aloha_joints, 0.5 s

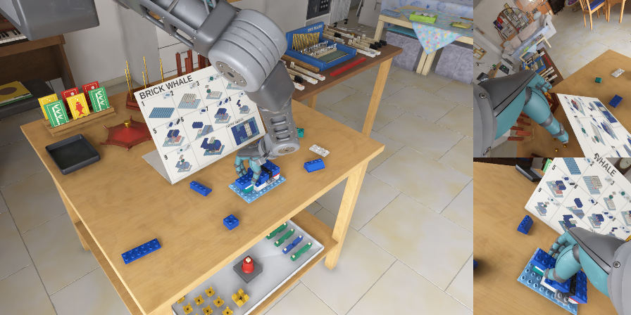R joints 46 66 -102 82 -43 38 61, 318 -364 51, -1 1 -100, -5 100 1, 27, tips 15 25 125, 23 67 125, 6 66 125, -10 43 56. L joints 69 17 -84 112 34 -97 88, 458 -50 378, 0 0 -100, -100 0 0, 96, tips 15 12 123, 21 -106 124, 4 -106 125, -13 -107 122. Torso joints 537. Base. Camera -215 -931 747, 51 59 -62, 76 -65 0
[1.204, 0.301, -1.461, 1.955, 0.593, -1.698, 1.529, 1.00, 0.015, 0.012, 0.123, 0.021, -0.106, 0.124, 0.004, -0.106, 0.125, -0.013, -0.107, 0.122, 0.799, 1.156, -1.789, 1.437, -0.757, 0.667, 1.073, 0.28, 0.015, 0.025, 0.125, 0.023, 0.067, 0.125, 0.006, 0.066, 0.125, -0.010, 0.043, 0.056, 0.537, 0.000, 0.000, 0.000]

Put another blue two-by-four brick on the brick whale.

[1.204, 0.300, -1.461, 1.955, 0.593, -1.698, 1.529, 1.00, 0.015, 0.012, 0.123, 0.021, -0.106, 0.124, 0.004, -0.106, 0.125, -0.013, -0.107, 0.122, 0.811, 1.170, -1.791, 1.457, -0.768, 0.669, 1.088, 0.53, 0.015, 0.014, 0.124, 0.023, 0.079, 0.126, 0.006, 0.078, 0.126, -0.010, 0.042, 0.062, 0.537, 0.000, 0.000, 0.000]
